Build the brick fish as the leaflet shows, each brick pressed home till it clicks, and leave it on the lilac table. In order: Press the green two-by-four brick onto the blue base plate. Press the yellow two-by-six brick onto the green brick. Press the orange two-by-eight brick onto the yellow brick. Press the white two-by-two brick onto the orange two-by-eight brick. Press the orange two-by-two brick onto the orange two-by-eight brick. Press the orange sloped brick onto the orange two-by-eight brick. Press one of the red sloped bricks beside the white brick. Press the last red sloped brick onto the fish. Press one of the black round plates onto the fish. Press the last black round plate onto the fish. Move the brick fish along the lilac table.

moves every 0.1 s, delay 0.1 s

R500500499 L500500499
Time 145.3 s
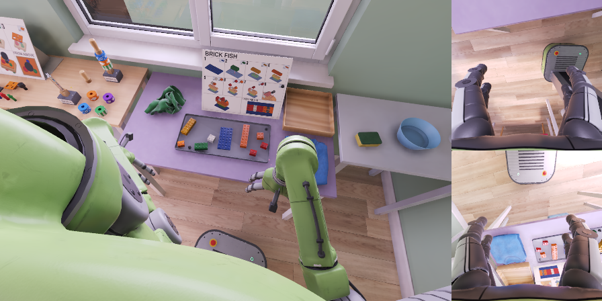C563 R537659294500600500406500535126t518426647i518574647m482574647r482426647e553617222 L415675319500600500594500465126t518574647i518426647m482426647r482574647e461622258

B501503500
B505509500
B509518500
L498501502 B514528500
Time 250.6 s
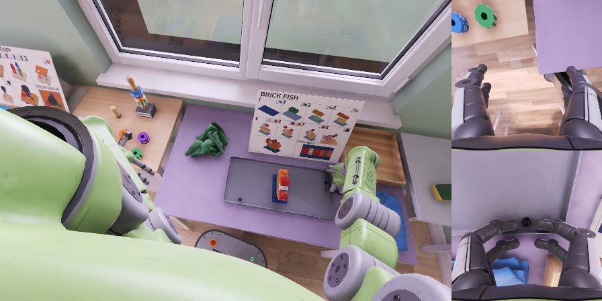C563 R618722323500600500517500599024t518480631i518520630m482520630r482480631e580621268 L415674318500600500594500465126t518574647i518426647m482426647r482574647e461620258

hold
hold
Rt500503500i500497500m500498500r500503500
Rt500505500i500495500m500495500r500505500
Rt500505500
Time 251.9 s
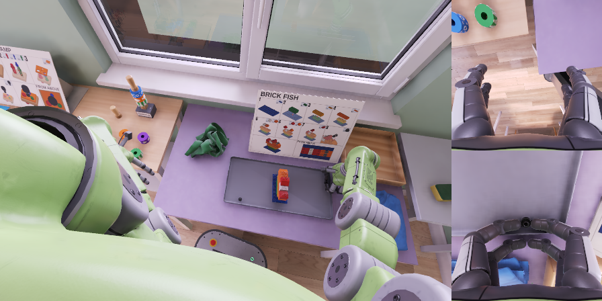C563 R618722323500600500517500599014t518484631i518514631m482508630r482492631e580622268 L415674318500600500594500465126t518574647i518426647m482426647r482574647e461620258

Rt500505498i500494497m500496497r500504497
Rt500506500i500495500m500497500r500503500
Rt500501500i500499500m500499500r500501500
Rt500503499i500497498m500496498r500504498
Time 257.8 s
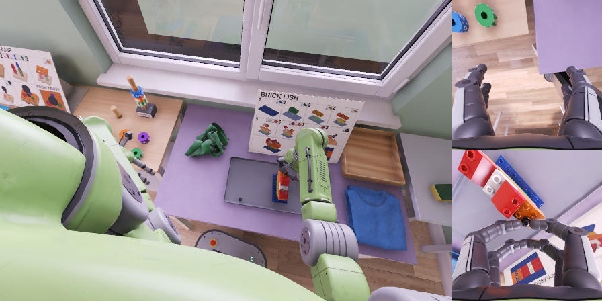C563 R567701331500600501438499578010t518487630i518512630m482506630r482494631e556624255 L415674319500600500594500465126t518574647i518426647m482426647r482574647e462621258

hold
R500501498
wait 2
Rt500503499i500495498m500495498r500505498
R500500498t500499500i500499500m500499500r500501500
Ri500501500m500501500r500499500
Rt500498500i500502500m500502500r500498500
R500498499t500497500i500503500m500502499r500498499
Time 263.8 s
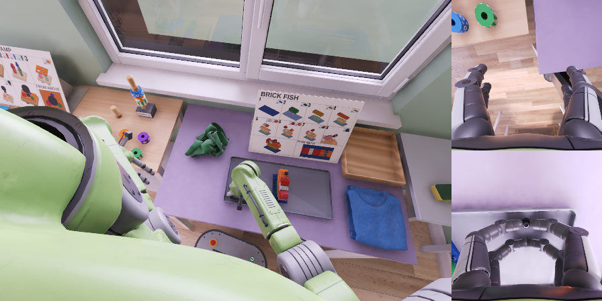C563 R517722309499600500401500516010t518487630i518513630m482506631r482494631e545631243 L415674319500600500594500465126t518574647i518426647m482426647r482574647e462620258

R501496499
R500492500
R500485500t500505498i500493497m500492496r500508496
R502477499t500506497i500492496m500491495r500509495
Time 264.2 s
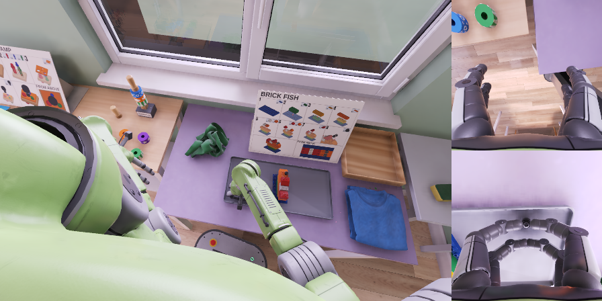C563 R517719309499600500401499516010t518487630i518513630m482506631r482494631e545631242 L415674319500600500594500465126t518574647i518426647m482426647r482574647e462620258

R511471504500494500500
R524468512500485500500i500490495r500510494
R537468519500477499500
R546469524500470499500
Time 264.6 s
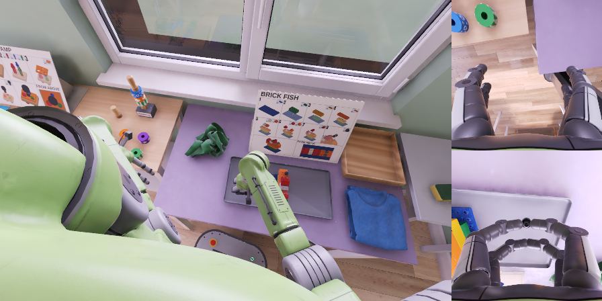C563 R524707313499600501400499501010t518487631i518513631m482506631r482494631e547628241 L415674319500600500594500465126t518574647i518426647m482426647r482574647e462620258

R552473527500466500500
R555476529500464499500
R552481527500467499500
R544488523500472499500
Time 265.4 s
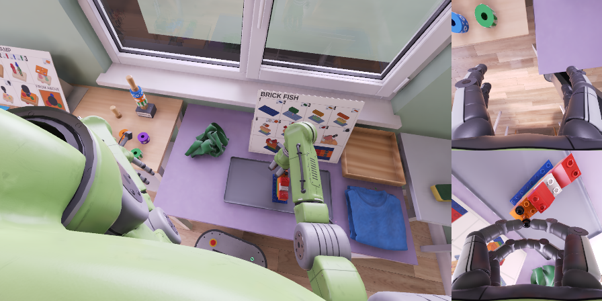C563 R557697331499600499426499433010t518487631i518513631m482506631r482494631e553626254 L415674318500600500594500465126t518574647i518426647m482426647r482574647e461620258

R500506499501500499500
R500503499
hold
R500500499
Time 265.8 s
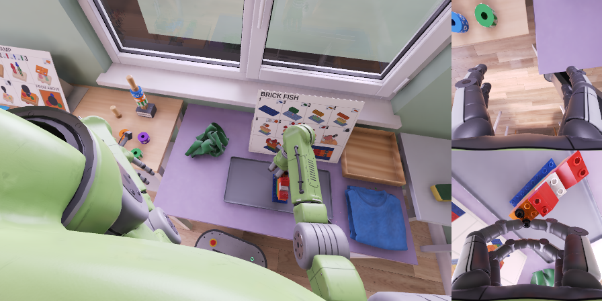C563 R557699331500600500426500433010t518487631i518513631m482506631r482494631e553627254 L415674318500600500594500465126t518574647i518426647m482426647r482574647e461620258

hold
R500500499
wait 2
R501501498
R501502498
R500502498
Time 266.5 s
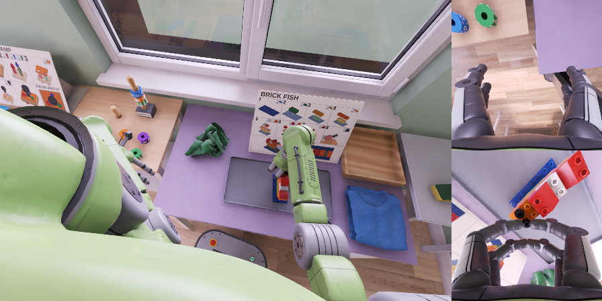C563 R557700330500600500426500433010t518487631i518513631m482506631r482494631e553627254 L415674318500600500594500465126t518574647i518426647m482426647r482574647e461620258

R500502499
R500502499
hold
hold
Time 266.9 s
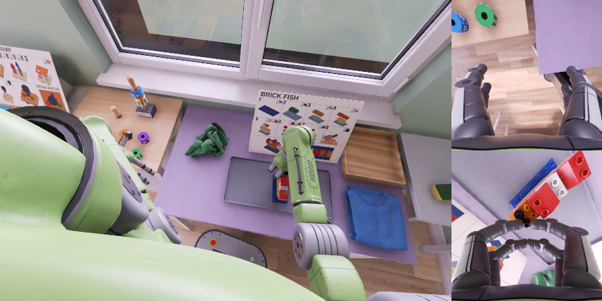C563 R557700331500600500426500433010t518487631i518513631m482506631r482494631e553627254 L415674318500600500594500465126t518574647i518426647m482426647r482574647e462620258

R500500498
R500498498
hold
R501498499
R501500499
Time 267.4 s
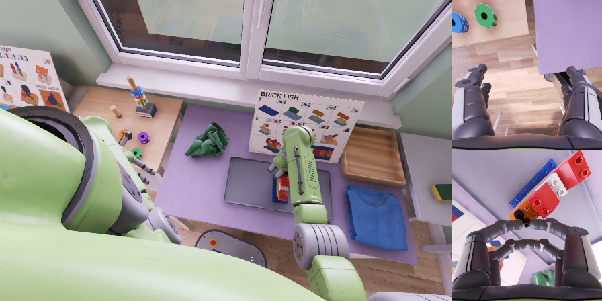C563 R557700330500600500426500433010t518487631i518513631m482506631r482494631e553627254 L415674318500600500594500465126t518574647i518426647m482426647r482574647e461620258

hold
R500501499
R500502499
Rt500507496i500491496
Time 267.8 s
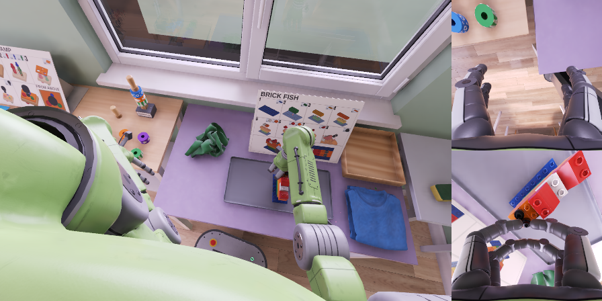C563 R557700330500600500426500433010t518487631i518513631m482506631r482494631e553627254 L415674318500600500594500465126t518574647i518426647m482426647r482574647e462620258

hold
hold
Rt500503498i500495498m500495497r500505497
R500502499t500499500i500499500m500499500r500501500
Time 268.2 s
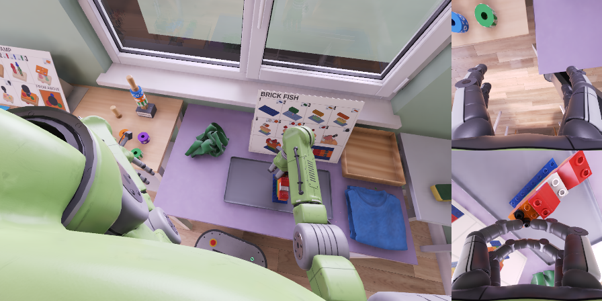C563 R557700330500600500426500433010t518488631i518513631m482506631r482494631e553627254 L415674319500600500594500465126t518574647i518426647m482426647r482574647e462620258

Ri500501500m500501500r500499500
Rt500498501i500502500m500502500r500498500
R500499499t500497500i500503500m500502499r500498499
R500497499t500496501i500504500m500503500r500497500
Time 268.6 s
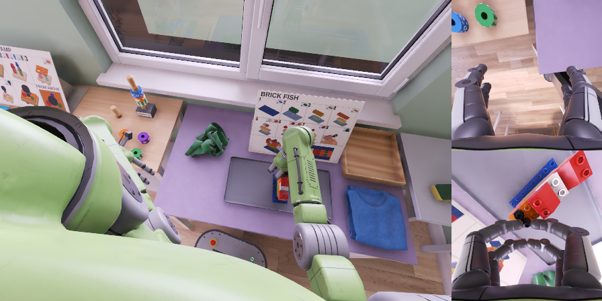C563 R557700331500600500426500433011t518487630i518514631m482508631r482493631e553627254 L415674319500600500594500465126t518574647i518426647m482426647r482574647e462620258

R501494500t500492501i500505500m500510500r500490500
R502492500t500497500i500503500m500509500
R506493503i500501500
R509496506t500502500i500499500
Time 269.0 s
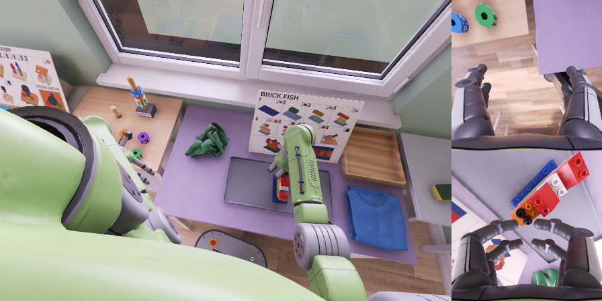C563 R558698331500600500426500433022t518481631i518519631m482516631r482484631e554626255 L415674318500600500594500465126t518574647i518426647m482426647r482574647e462620258

R508499506
R504502503
R501504500
R501505499
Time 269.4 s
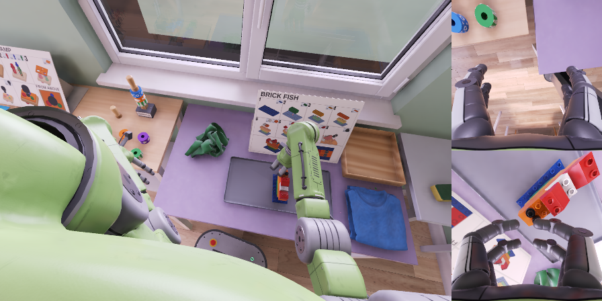C563 R560699333500600500426500433019t518482631i518517631m482517631r482482631e554626257 L415674318500600500594500465126t518574647i518426647m482426647r482574647e461620258

R500504499
R500505499
R500505499
R500504499i500502502
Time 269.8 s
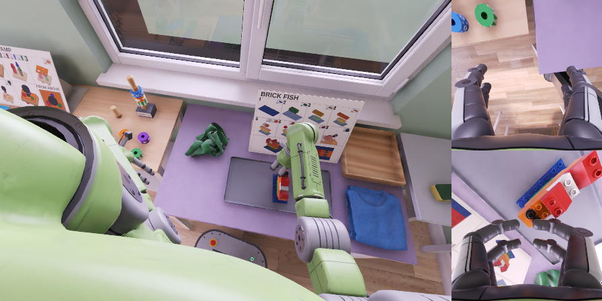C563 R560700334500600500426500433018t518482631i518516629m482517631r482482631e554626258 L415674319500600500594500465126t518574647i518426647m482426647r482574647e462620258

R500504499
hold
R501501499i500502504
R500498499i500503504
R500494499i500503504
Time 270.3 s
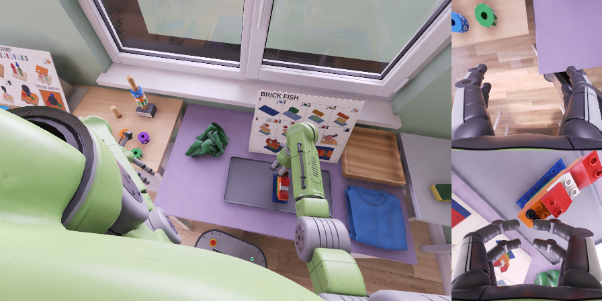C563 R560699333500600500426500433019t518482631i518517630m482517631r482482631e554626257 L415674319500600500594500465126t518574647i518426647m482426647r482574647e462620258

R500492499
R500493499i500501500
Ri500499499
Ri500498498
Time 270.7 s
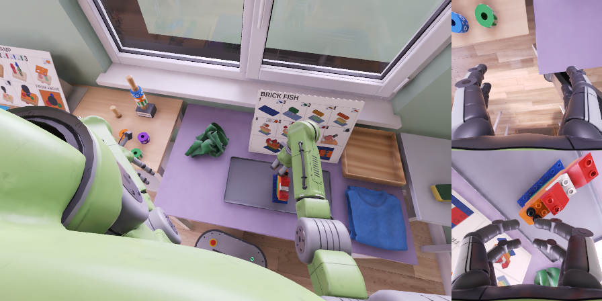C563 R560697333500600500426500433021t518482631i518519632m482517631r482482631e554626257 L415674318500600500594500465126t518574647i518426647m482426647r482574647e461620258

hold
R500499499500501500500t500497500i500502499m500503500r500497499
R501494497500503500500t500492500i500508500m500508500r500492500
R501488494500507500500t500489501i500511500m500511500r500489500
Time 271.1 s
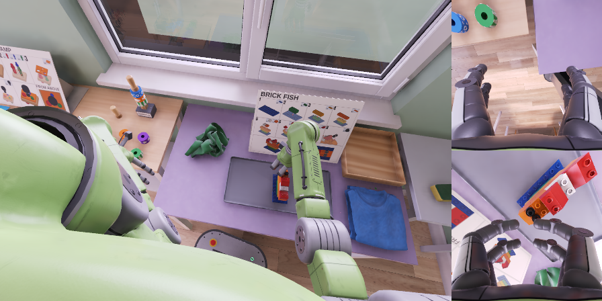C563 R560697333500600500425500434022t518481631i518519631m482519631r482481631e554626257 L415674318500600500594500465126t518574647i518426647m482426647r482574647e461620258

R500485488500516500500r500491500
R500486483500524500500
R501491480500527500500t500499500
R501495480500528500500t500500499
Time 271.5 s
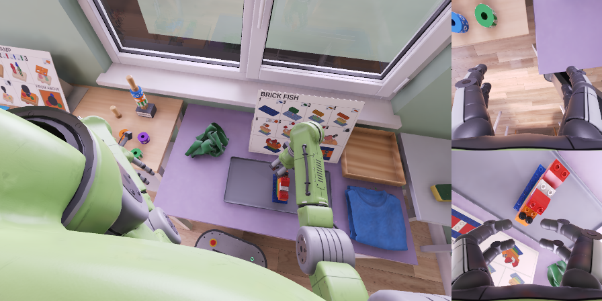C563 R560691328500600501410500456042t518471632i518528631m482528631r482471631e554625252 L415674318500600500594500465126t518574647i518426647m482426647r482574647e461620258

R500499480500528501500
R500502481500527501500
R501506483499524500500
R501509486499520500500
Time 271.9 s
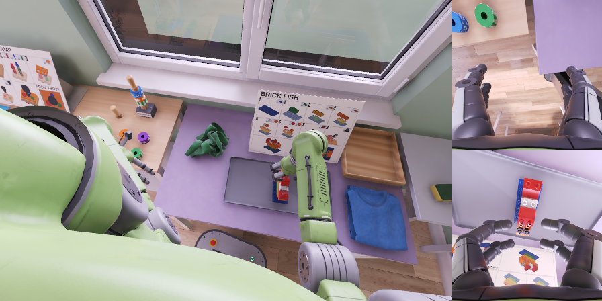C563 R560691320500600501400500496042t518471631i518529631m482529631r482471631e553624243 L415674319500600500594500465126t518574647i518426647m482426647r482574647e461620258

R500510491500513500500
R500508495500506500500
R500505497500502500500
hold
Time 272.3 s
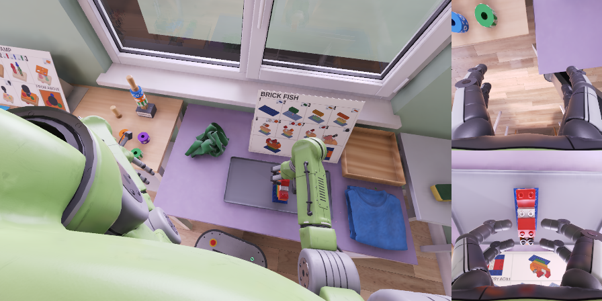C563 R561695317500600500401500512042t518471631i518529631m482529631r482471631e553625240 L415674319500600500594500465126t518574647i518426647m482426647r482574647e461620258

hold
hold
R500504500
R500509500
R500516500500501500500
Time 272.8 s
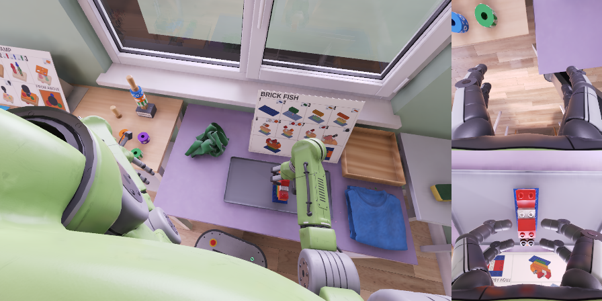C563 R561696317500600500401500512042t518471631i518529631m482529631r482471631e553625240 L415674319500600500594500465126t518574647i518426647m482426647r482574647e461620258

R501521500
R500524499
R500523499
R500518499
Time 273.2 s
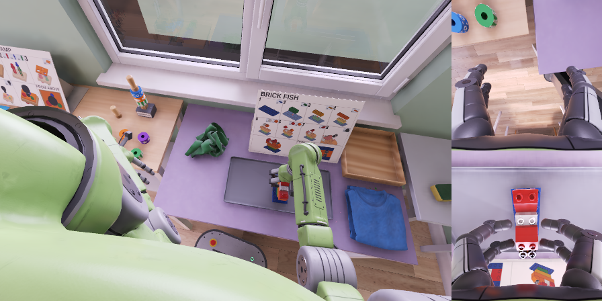C563 R561705317500600500401500513042t518471631i518529631m482529631r482471631e553627242 L415674319500600500594500465126t518574647i518426647m482426647r482574647e461620258

R500512499
R500506498
hold
hold
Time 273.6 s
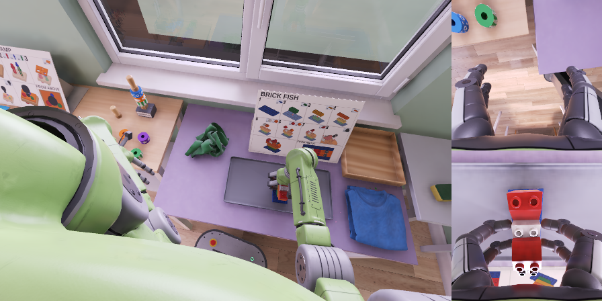C563 R561711317500600500401500513042t518471631i518529631m482529631r482471631e553629242 L415674318500600500594500465126t518574647i518426647m482426647r482574647e461620258

Rt500503500i500497500m500497500r500503500
Rt500506500i500495500m500495500r500505500
Rt500505500i500495500m500495500r500505500
Rt500503500i500495500m500495500r500505500
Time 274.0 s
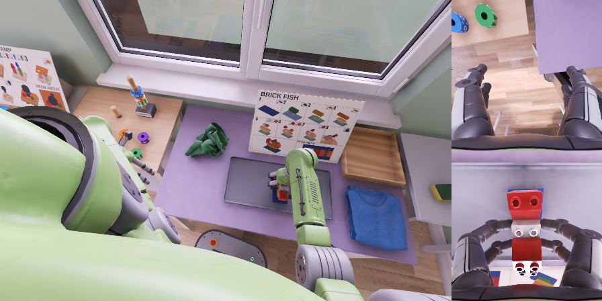C563 R561711317500600500401500513035t518475631i518526631m482526631r482474631e553629242 L415674319500600500594500465126t518574647i518426647m482426647r482574647e461620258

Rt500502500i500495500m500495500r500505500
Ri500495500m500495500r500505500
Rt500498500i500499500m500499500r500501500
Rt500505497i500488494m500487494r500512494
Rt500514492i500477486m500477486r500524486
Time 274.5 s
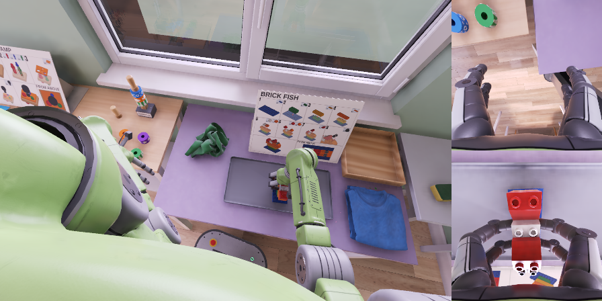C563 R561710317500600500401500513029t518477631i518522631m482522631r482478631e553629242 L415674319500600500594500465126t518574647i518426647m482426647r482574647e462620258

Rt500520488i500470479m500470478r500531478
Ri500472481m500471480r500530479
R500498499m500471481r500530480
R500496499
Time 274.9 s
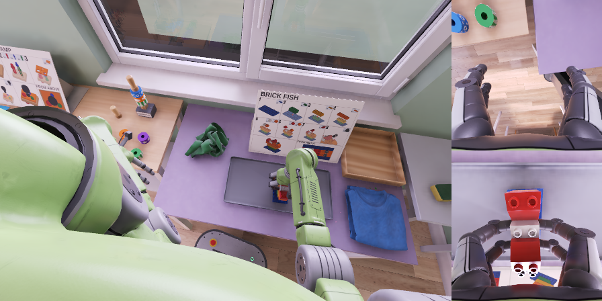C563 R561711317500600500401500513026t519478630i518520629m482520630r482479630e553629242 L415674319500600500594500465126t518574647i518426647m482426647r482574647e461620258

R500491499
R498487499
R487487498
R472489497
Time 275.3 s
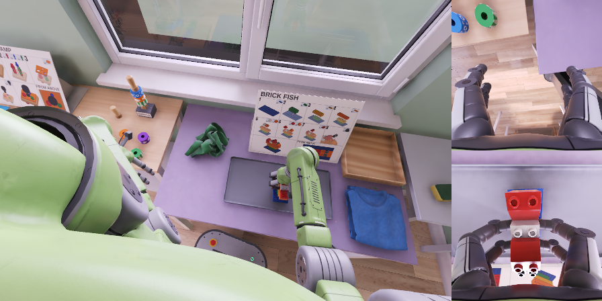C563 R560707317500600500401500513026t519478630i518520630m482520630r482479630e553628241 L415674318500600500594500465126t518574647i518426647m482426647r482574647e461620258

R454492494
R441493493
R435495492
R434496493
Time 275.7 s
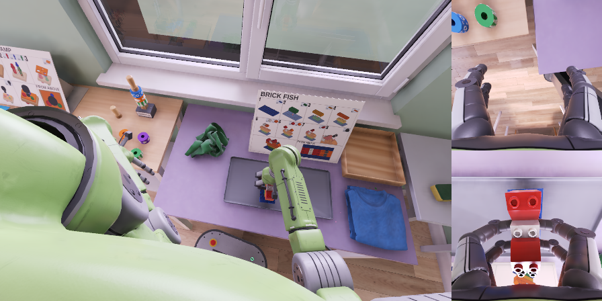C563 R542704315501600500401501513026t519478630i518520630m482520630r482479630e550627239 L415674319500600500594500465126t518574647i518426647m482426647r482574647e461620258

R434499492
R434499493500501502500
R435500493
R436501493
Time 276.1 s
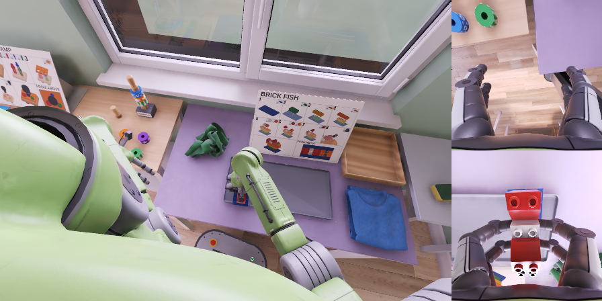C563 R510703312501600501401500514026t519478630i518520630m482520630r482479630e542625244 L415674319500600500594500465126t518574647i518426647m482426647r482574647e462620258

R442503493
R451505494
R468510496
R485515498
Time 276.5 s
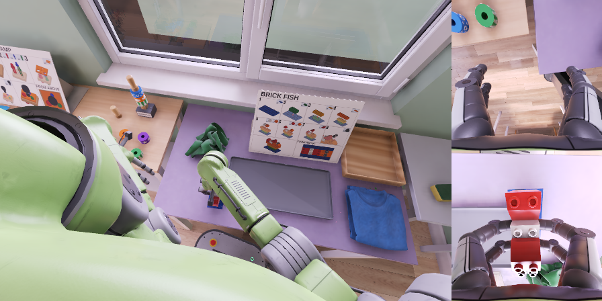C563 R489705309500600500401500514026t518478630i518520630m482520630r482479630e535624249 L415674318500600500594500465126t518574647i518426647m482426647r482574647e462620258

R496515499
R500511499
R501507499
R501504499500500500500
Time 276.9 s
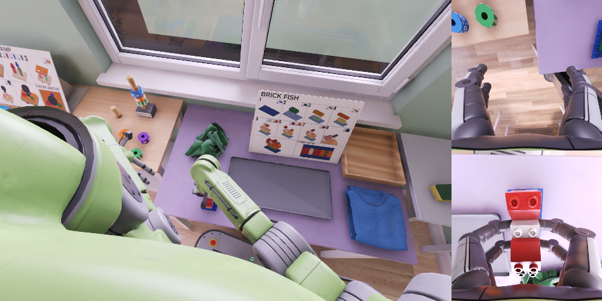C563 R485711309500600500401500514026t518478630i518520630m482520630r482479630e532625251 L415674318500600500594500465126t518574647i518426647m482426647r482574647e462620258

hold
hold
hold
Rt500514493i500477487m500477487r500524486
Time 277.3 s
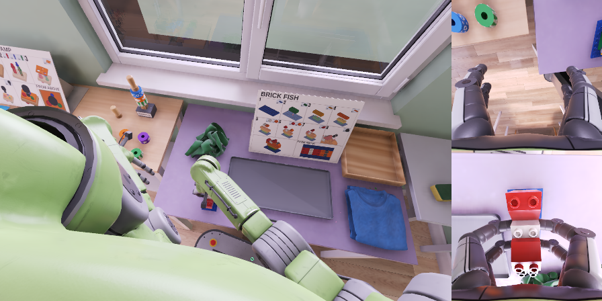C563 R485712309500600500401500514026t518478630i518520630m482520630r482479630e531625252 L415674319500600500594500465126t518574647i518426647m482426647r482574647e462620258

Rt500505498i500491497m500491497r500509497
R500499499t500499500i500500501m500500501r500500501
Rt500498500i500501500m500501500r500499500
R501498499t500498500i500502500m500502500r500499500
R501496499t500498499i500502499m500502499r500499499
R501492499t500495499i500506499m500506499r500495499
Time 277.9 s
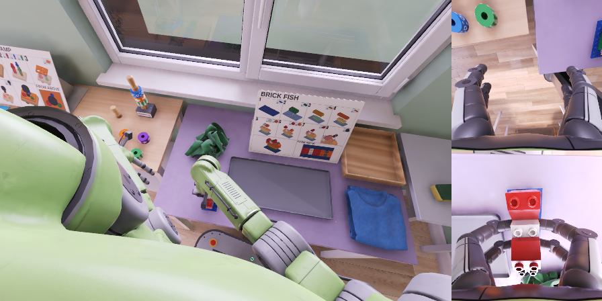C563 R485711309500600500401500514031t518476630i518522631m482523631r482477631e532625252 L415674319500600500594500465126t518574647i518426647m482426647r482574647e462620258

R501486499t500493501i500509500m500509500r500491500
R501476499t500495501m500507500r500493500e503497497
R501466498i500504501e504495495
R504457493m500501500r500499500 Le500504501
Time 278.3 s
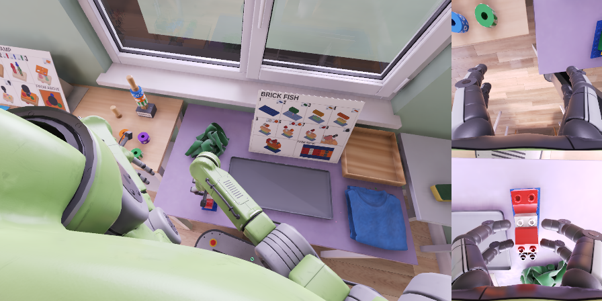C563 R485703309499600500401499514045t518469630i518530630m482530630r482469630e533624250 L415674318500600500594500465126t518574647i518426647m482426647r482574647e462620258

R508451486
R513450478
R516454474
R514466476
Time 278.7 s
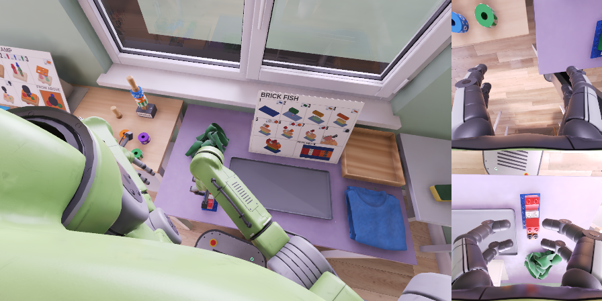C563 R489684302499600501401499514046t519469630i518531631m482531630r482469630e538620243 L415675318500600500594500465126t518574647i518426647m482426647r482574647e462622258

R511478481
R507490488
R504498494
R502501497
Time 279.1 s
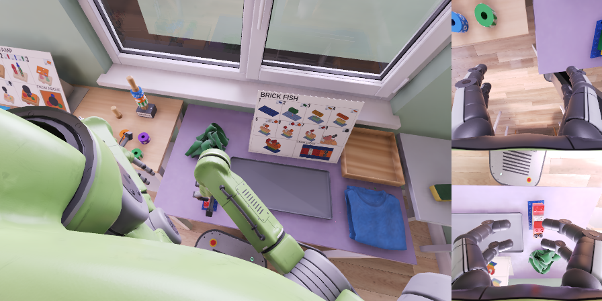C563 R493676296499600501401499514046t519469630i518531631m482531630r482469630e543617237 L415675319500600500594500465126t518574647i518426647m482426647r482574647e461622258

hold
hold
hold
hold
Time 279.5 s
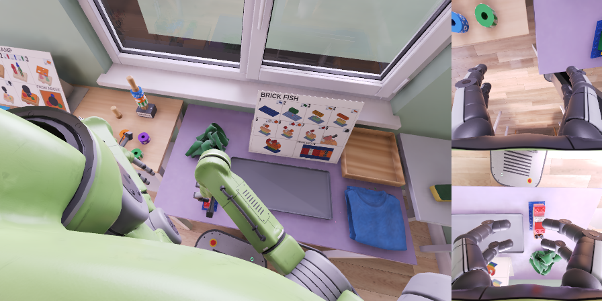C563 R493676295500600500401500514046t519469630i518531631m482531630r482469630e544617236 L415675319500600500594500465126t518574647i518426647m482426647r482574647e462622258

hold
hold
hold
hold
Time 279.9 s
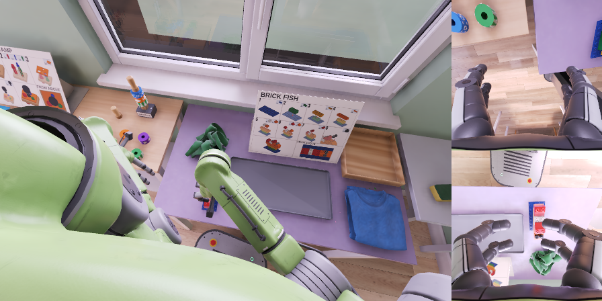C563 R493676295500600500401500514046t519469630i518531631m482531630r482469630e544617236 L415675319500600500594500465126t518574647i518426647m482426647r482574647e462622258

done
